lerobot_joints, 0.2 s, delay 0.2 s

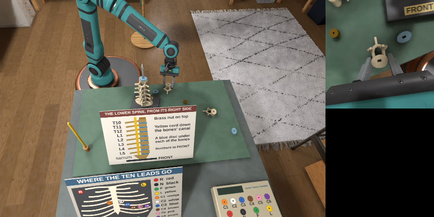R joints -103 3 114 -27 58 -95, 6 617 36, 34 21 -92, 52 -86 0, 41. Base. Camera 672 1024 989, -45 -29 -84, -60 80 4
{"j1.pos": -103.0, "j2.pos": 2.8, "j3.pos": 114.3, "j4.pos": -26.8, "j5.pos": 58.1, "j6.pos": -94.8, "grip.pos": 38, "forward.pos": 0.0, "left.pos": 0.0, "turn_left.pos": 0.0}

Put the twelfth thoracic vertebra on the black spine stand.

{"j1.pos": -100.1, "j2.pos": -0.4, "j3.pos": 107.0, "j4.pos": -24.2, "j5.pos": 66.0, "j6.pos": -103.7, "grip.pos": 34, "forward.pos": 0.1, "left.pos": 0.1, "turn_left.pos": 0.0}
